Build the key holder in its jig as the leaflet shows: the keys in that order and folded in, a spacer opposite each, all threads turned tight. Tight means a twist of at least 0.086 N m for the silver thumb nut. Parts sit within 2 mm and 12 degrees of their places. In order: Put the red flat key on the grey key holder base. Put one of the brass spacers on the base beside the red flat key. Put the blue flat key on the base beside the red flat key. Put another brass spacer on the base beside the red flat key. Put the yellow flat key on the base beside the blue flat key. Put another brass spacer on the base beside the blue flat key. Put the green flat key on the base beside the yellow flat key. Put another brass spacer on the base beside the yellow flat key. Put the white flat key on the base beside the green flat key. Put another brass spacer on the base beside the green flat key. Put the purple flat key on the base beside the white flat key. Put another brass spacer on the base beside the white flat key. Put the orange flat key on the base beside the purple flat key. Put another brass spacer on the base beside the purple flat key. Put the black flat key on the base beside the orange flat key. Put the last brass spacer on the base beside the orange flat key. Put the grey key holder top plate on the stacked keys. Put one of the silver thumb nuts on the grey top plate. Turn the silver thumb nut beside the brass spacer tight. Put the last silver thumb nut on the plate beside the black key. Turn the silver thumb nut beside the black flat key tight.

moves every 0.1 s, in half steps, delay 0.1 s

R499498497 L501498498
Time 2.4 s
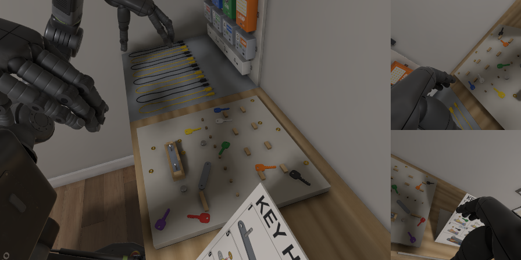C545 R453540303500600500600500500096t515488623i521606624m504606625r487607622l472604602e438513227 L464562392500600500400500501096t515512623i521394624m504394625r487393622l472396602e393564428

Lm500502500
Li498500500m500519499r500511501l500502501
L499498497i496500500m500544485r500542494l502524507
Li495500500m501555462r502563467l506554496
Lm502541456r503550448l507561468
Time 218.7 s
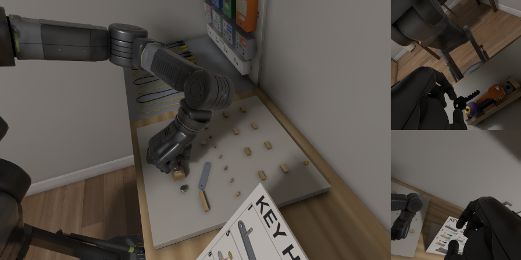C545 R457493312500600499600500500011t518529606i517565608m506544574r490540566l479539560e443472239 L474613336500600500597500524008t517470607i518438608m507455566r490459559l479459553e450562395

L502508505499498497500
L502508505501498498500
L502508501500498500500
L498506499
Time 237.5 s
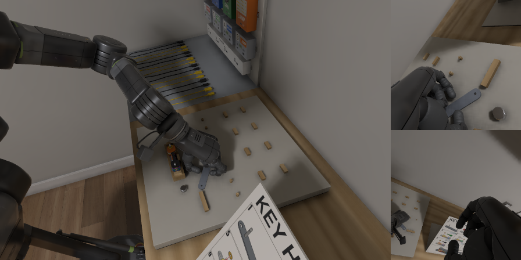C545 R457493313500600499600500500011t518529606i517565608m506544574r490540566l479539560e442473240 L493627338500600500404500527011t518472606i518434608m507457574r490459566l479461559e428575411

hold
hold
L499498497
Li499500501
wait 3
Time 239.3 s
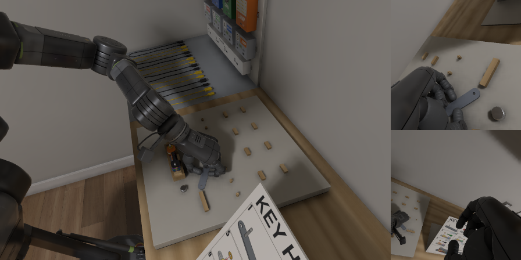C545 R457493313500600499600500500011t518529606i517565608m506544574r490540566l479539560e442473240 L493628337500600500404500527005t518468606i518439607m507456572r490459564l479461557e428576411

Lt500495498m500500497r500500497l500500498
Li501507497m500500497r500500497l500500498
hold
Lm500500497r500499497l500499498
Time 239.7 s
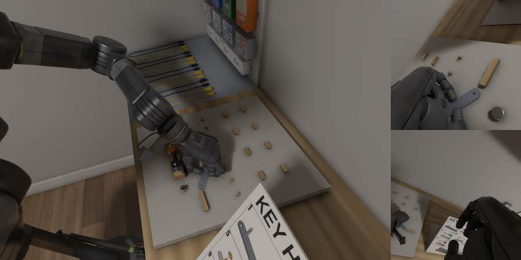C545 R457493313500600499600500500011t518529606i517565608m506544574r490540566l479539560e442473240 L493628337500600500404500527005t518468606i518439608m507456568r490460560l479461554e427576411

hold
Lm500500497l500499498
Lm500499498r499499498
L499496497
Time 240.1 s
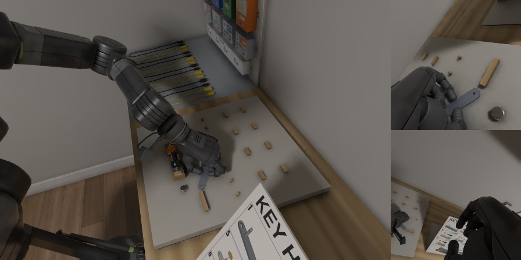C545 R457493312500600499600500500011t518529606i517565608m506544574r490540566l479539560e442473240 L493628337500600500404500527005t518468606i518439608m507456564r490459557l479460552e427576411

L499482497
L498464499m500499499r500499499l500499499
L487436506500488500500
L469420515500474500500
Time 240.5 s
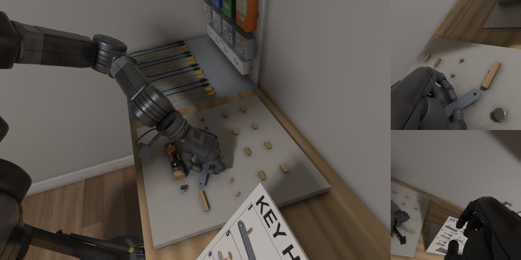C545 R457493313500600499600500500011t518529606i517565608m506544574r490540566l479539560e442473240 L493624338500600500404500527006t518468607i518440608m507455563r490458556l478459551e428575412

L439430530500450500500
L413458544500430500500
L413482544500430500500e475516506
L433492534502446501500
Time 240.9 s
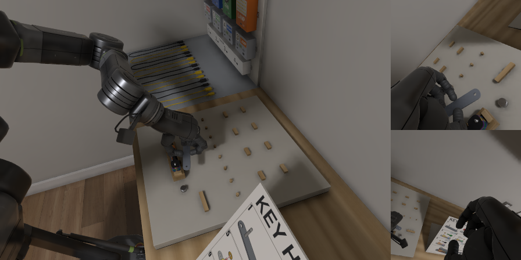C545 R457493312500600500600500500011t518529606i517565608m506544574r490540566l479539560e442473239 L481613344500600499400500492006t518468607i518440608m507455563r490457556l478458550e425574414

L462498519502468501500
L485500506
hold
hold
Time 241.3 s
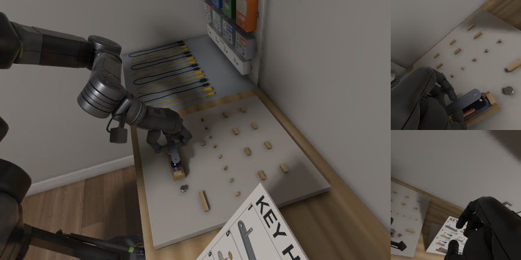C545 R457492312500600499600500500011t518529606i517565608m506544574r490540566l479539560e442473239 L474612348501600500404500473006t518468607i518440608m507455563r490457556l478458550e423576414

hold
L496500499
L494504498
L492506499499498502500
L492508497
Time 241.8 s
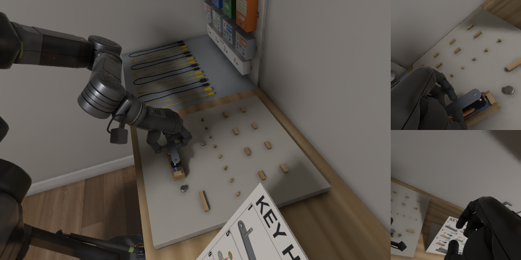C545 R457492312500600499600500500011t518529606i517565608m506544574r490540566l479539560e442473240 L474613348500600500404500473006t518468607i518440608m507455563r490457556l478458550e423576414

L494508498
L497510497
L498508499
L498506499
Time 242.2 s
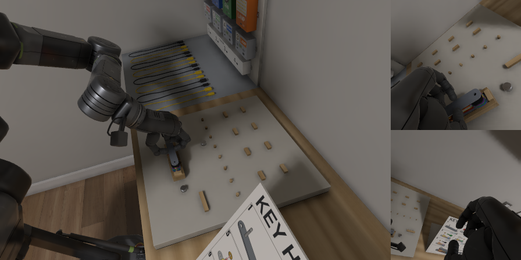C545 R457492312500600499600500500011t518529606i517565608m506544574r490540566l479539560e442473240 L473615348499600500404499472006t518468607i518440608m507455563r490457556l478458550e421577414

hold
L499502497
L499502497501498504500
L501502498499498510500
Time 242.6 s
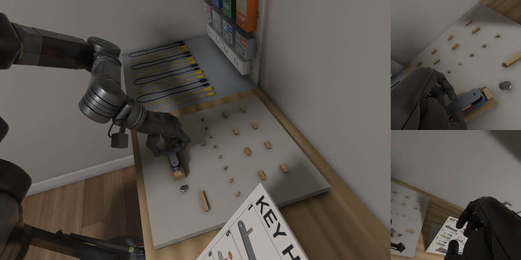C545 R457492312500600499600500500011t518529606i517565608m506544574r490540566l479539560e442473240 L473616348499600500404499472006t518468607i518440608m507455563r490457556l478458550e421577414

L503502499497500514500
L501504498495500513500
L501504498497500509500
hold
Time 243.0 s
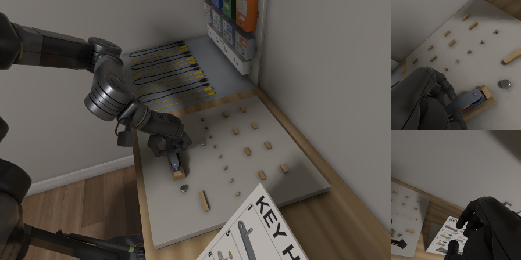C545 R457493312500600499600500500011t518529606i517565608m506544574r490540566l479539560e442473240 L473617348492600498404492472006t518468607i518440608m507455563r490457556l478458550e422577414

L499502497
hold
L499502497503500492500
L496502499506500483500
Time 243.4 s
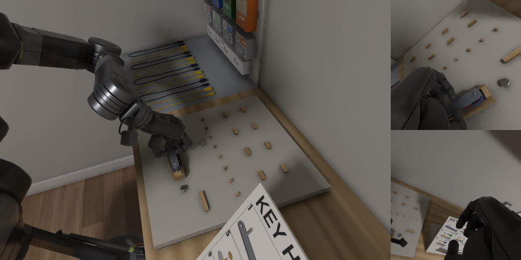C545 R457492312500600499600500500011t518529606i517565608m506544574r490540566l479539560e442473240 L473617348490599497405490472006t518468607i518440608m507455563r490457556l478458550e422577414

L496502499505500480500
hold
L501498498501500504500
L501498498499500508500
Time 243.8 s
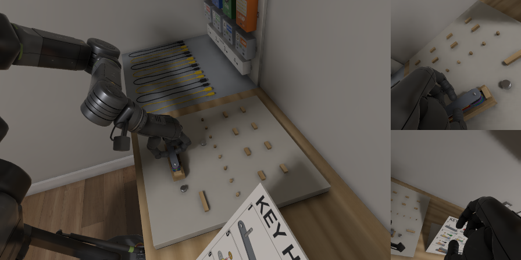C545 R457492312500600500600500500011t518529606i517565608m506544574r490540566l479539560e442473240 L473618348500600500404500471006t518468607i518440608m507455563r490457556l478458550e420578414

hold
hold
hold
hold
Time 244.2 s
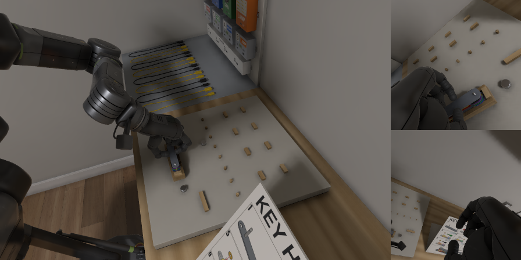C545 R457493313500600499600500500011t518529606i517565608m506544574r490540566l479539560e442473240 L473618348496600499404496472006t518468607i518440608m507455563r490457556l478458550e421578414

L499498497501500496500
L499498497503500492500
hold
L499498497501500496500
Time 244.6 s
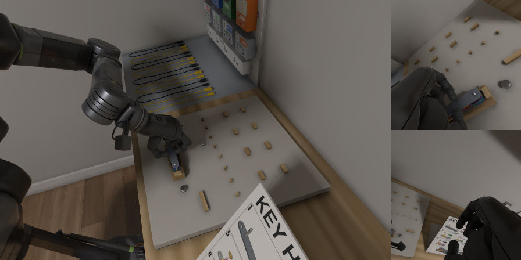C545 R457493312500600499600500500011t518529606i517565608m506544574r490540566l479539560e442473240 L473617348499600500404499471006t518468607i518440608m507455563r490457556l478458550e421578414

hold
hold
hold
hold
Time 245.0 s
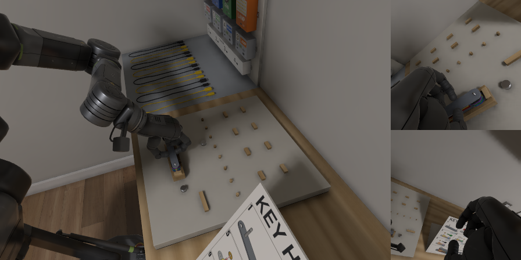C545 R457492312500600499600500500011t518529606i517565608m506544574r490540566l479539560e442473240 L473617348500600500404500471006t518468607i518440608m507455563r490457556l478458550e421578414

hold
L501500498
hold
hold
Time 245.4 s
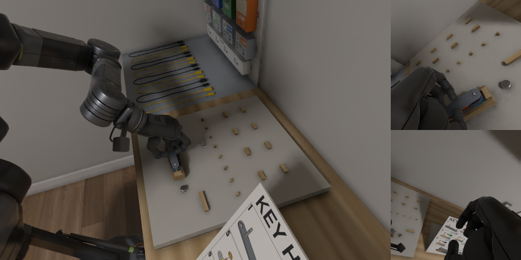C545 R457492312500600499600500500011t518529606i517565608m506544574r490540566l479539560e442473240 L473618348500600500404500471006t518468607i518440608m507455563r490457556l478458550e421578414

hold
hold
Lt500497499i501503499
Lt501500500i500501500
Lt500501500i500499500
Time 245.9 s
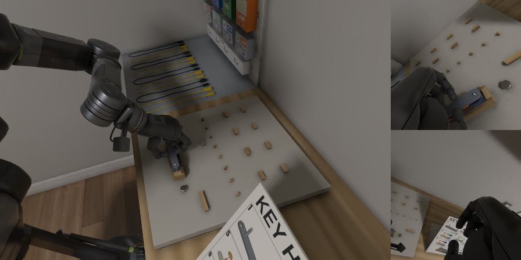C545 R457492313500600499600500500011t518529606i517565608m506544574r490540566l479539560e442473240 L473618348500600500404500471006t518468607i519440608m507455563r490457556l478458550e421578414

Lt500502500i500498500
Lt500503500i500497500
Lt499503500i499496500m500501502r500501502l500501501
Lm500501505r500503503l501503503
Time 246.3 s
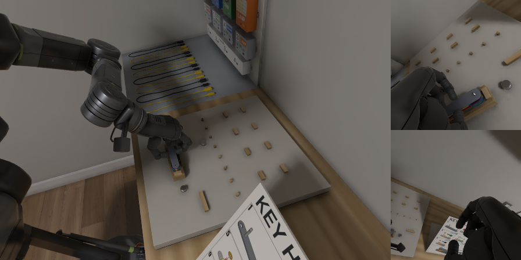C545 R457493313500600499600500500011t518529606i517565608m506544574r490540566l479539560e442473240 L473618348500600500404500471010t518471607i518437608m507455563r490458556l478459551e421578414

Lm500500506r500502506l500501504
L500490500m500500506r500501504l500501503
L504474501500502500500t500499500m500500506l501500505
L519458513500506500500m500501505r500499504
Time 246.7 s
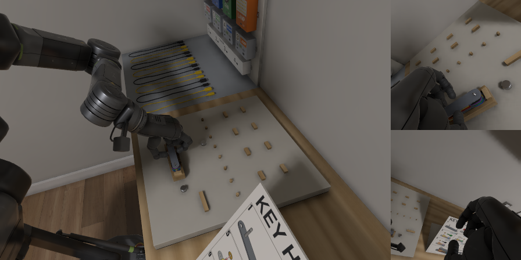C545 R457492312500600499600500500011t518529606i517565608m506544574r490540566l479539560e442473240 L473617348500600500404500472012t517472607i517435608m507456570r490460561l478461555e421578414

L542454532500512500500r500500504l501500504
L565478552500518500500r500499503l500500502
L583520565500522500500r500500502
L578552561500522500500
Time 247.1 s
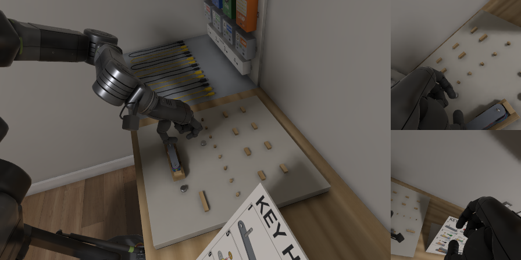C545 R457492312500600499600500500011t518529606i517565608m506544574r490540566l479539560e442473240 L484612356500600500402500482010t517471607i517435608m507456574r490459565l479461559e420570420

L560560546501518498500
L535546527
L513524511501504498500
hold
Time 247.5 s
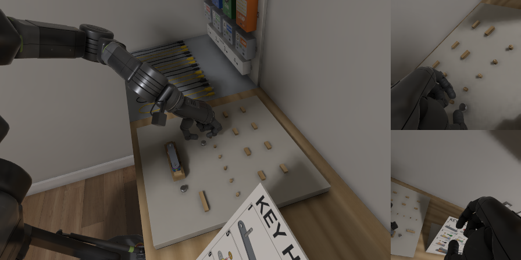C545 R457493313500600499600500500011t518529606i517565608m506544574r490540566l479539560e442473239 L493621363500600500400500490010t517471607i517435608m507456574r490460566l479461559e418569422

hold
hold
hold
L499504497
L499508497e501496503
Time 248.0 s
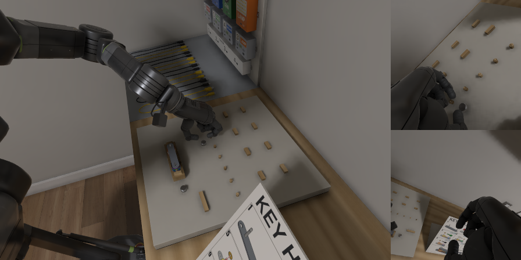C545 R457493312500600499600500500011t518529606i517565608m506544574r490540566l479539560e442473239 L493622363500600501400500490010t517471607i517435608m507456574r490460566l479461559e417570422

L499512497
L500510500
L499510497
L499510497
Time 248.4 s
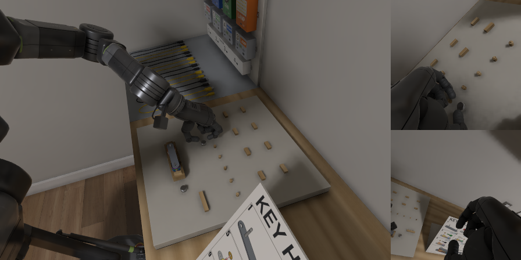C545 R457493312500600499600500500011t518529606i517565608m506544574r490540566l479539560e442473239 L493624364500600501400500490010t517471607i517435608m507456574r490460566l479461559e417569422

L499510497
L498510499
L498512499
L499510497
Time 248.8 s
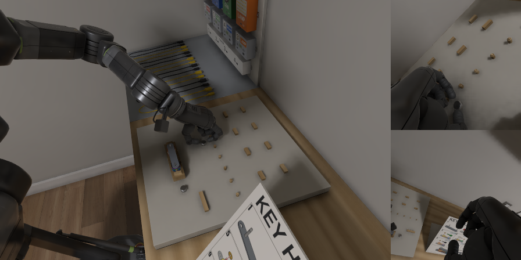C545 R457492312500600499600500500011t518529606i517565608m506544574r490540566l479539560e442473239 L493626363500600500400500490010t517471607i517435608m507456574r490460566l479461559e417570421

L501508498
L501504498
L499498497
hold
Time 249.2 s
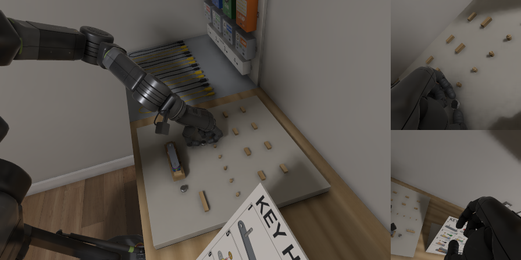C545 R457492312500600499600500500011t518529606i517565608m506544574r490540566l479539560e442473239 L493628363501600500400501490010t517471607i518435607m507456574r490460566l479461559e417571421

hold
hold
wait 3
Lt500495500i500505500
hold
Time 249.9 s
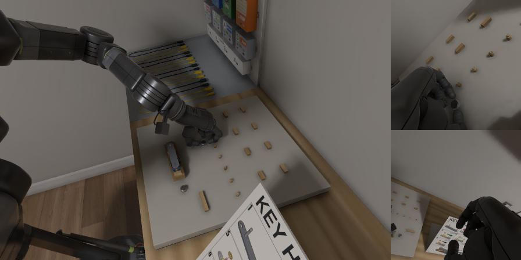C545 R457493312500600499600500500011t518529606i517565608m506544574r490540566l479539560e442473239 L493628363500600501400500490010t517471607i518435608m507456574r490460566l479461559e417571421

hold
Li500505500
L498500499t500501499i500502499
Lt501499498i501504498m500500498r500500498l500500498
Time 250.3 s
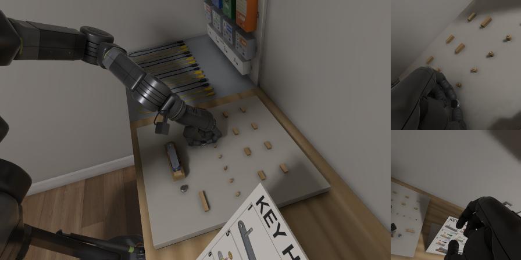C545 R457493312500600499600500500011t518529606i517565608m506544574r490540566l479539560e442473239 L493628363500600500400500490004t517467607i518439608m507456574r490460566l479461559e417571421

L498502499499500502500t501496497i501505497m500500497r500500497
Li501504498m500500497l501500497
Lt501494498i501505498m500500497r500500497
Lm500500497r500500497l501499498
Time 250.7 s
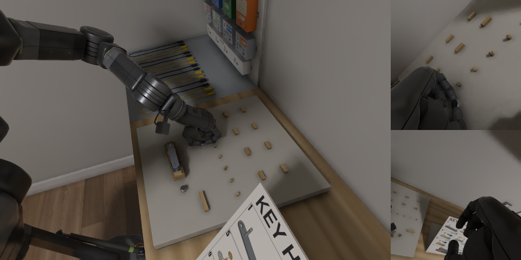C545 R457492312500600499600500500011t518529606i517565608m506544574r490540566l479539560e442473239 L493628363500600500400500490003t518467605i518441607m507456571r490460563l479461557e417571421

Lm500500497r500500497l501499498
L499500497i501506498m500500497r500500497l500500498
Lm500500497l500500498
Lm500500497r500499497l500500498
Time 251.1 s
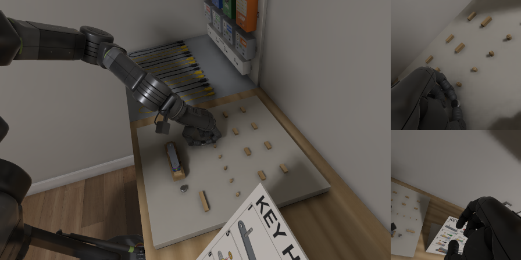C545 R457492312500600499600500500011t518529606i517565608m506544574r490540566l479539560e442473239 L493628364500600500400500490003t518467606i519441607m507456567r490460560l479460554e417571421

hold
Lm500499498l500499498
Lm500499498r499499499
L499494497
L495478496500498500500
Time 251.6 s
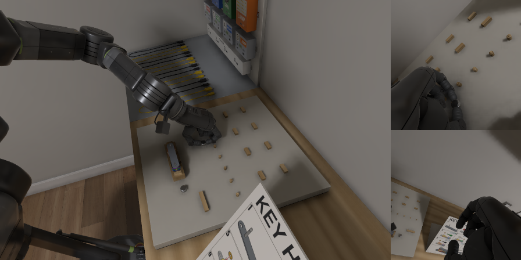C545 R457492312500600499600500500011t518529606i517565608m506544574r490540566l479539560e442473239 L493628364500600500400500490003t518467606i519441607m507455563r490458557l479459551e417571421

L487456494500494500500r500499499l500499500
L465430486501484498500
L436422476500472500500
L412442467500462500500
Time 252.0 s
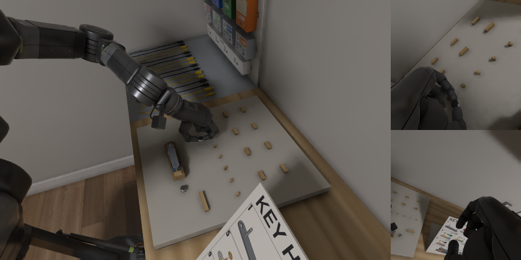C545 R457493313500600499600500500011t518529606i517565608m506544574r490540566l479539560e442473239 L490621363500600500401500486003t518467606i519441607m507455563r490458556l478458551e417570422

L404470465500458500500
L419490470500464500500
L448496478502476501500e509524480
L474498489502488501500
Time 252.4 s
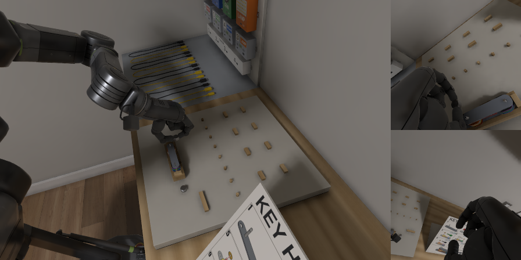C545 R457492312500600500600500500011t518529606i517565608m506544574r490540566l479539560e442473239 L474613357501600499408500462003t518467606i519441607m507455563r490457556l478458551e417574419

L491498495
hold
L499500497499500502500
hold
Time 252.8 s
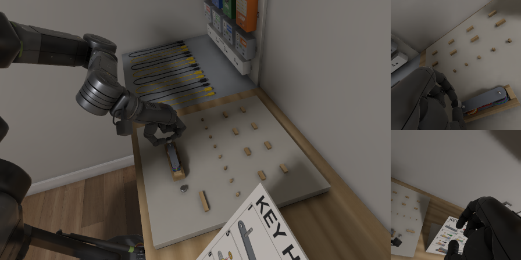C545 R457492313500600499600500500011t518529606i517565608m506544574r490540566l479539560e442473240 L470613356501600500410501457003t518467606i519441607m507455563r490457556l478458551e418575418

hold
hold
L499500496
L501502492
L499504491
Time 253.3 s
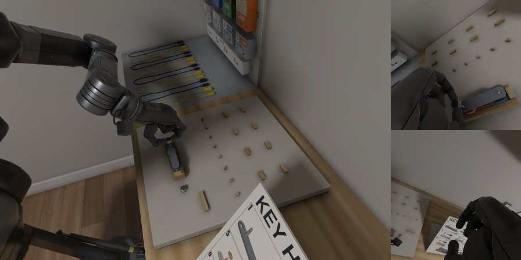C545 R457493312500600499600500500011t518529606i517565608m506544574r490540566l479539560e442473239 L470614355500600500410500457003t518467606i519441607m507455563r490457556l478458551e418576417

L500506494
L499506497
hold
L498502499
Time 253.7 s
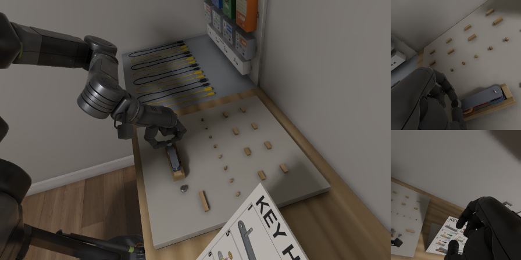C545 R457492312500600499600500500011t518529606i517565608m506544574r490540566l479539560e442473239 L470615355500600500410500457003t518467606i519441607m507455563r490457556l478458551e418577417

L501502498
L501504498
L499506497
hold
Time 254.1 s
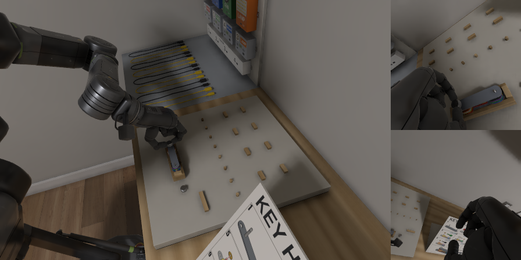C545 R457492312500600499600500500011t518529606i517565608m506544574r490540566l479539560e442473239 L471616355500600500410500457003t518467606i519441607m507455563r490457556l478458551e418577417

L499498497
hold
hold
hold
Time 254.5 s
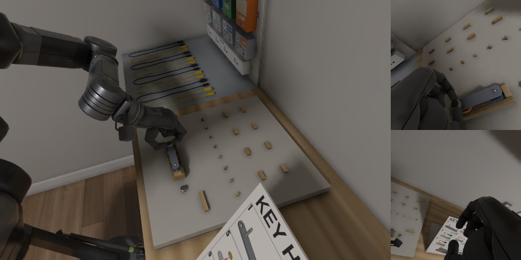C545 R457493312500600499600500500011t518529606i517565608m506544574r490540566l479539560e442473239 L470616355500600500410500457003t518467606i519441608m507455563r490457556l478458551e418577416

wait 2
Li501506498
Lt500498499i500501499m500500501r500500501l500500501
Lt500502500i500495500m500500502r500501502l500501502
Lm500500503r500501503
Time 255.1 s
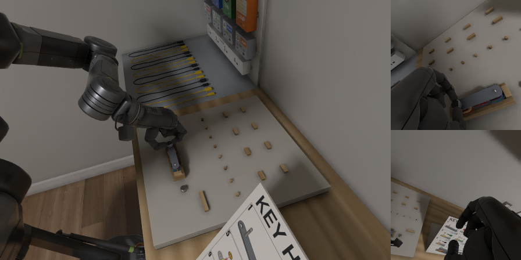C545 R457493313500600499600500500011t518529606i517565608m506544574r490540566l479539560e442473239 L470616355500600500410500457004t518467606i519440608m507455563r490458557l478458552e418577416

Lt501502500m500500503l501501502
Li499499500r500500502
Lt502501500m500500502l501500502
Lt501500500i499501500r500500501
Lt500497499i500504499m500500502r500500501l500500501
Lt500494498i501508498
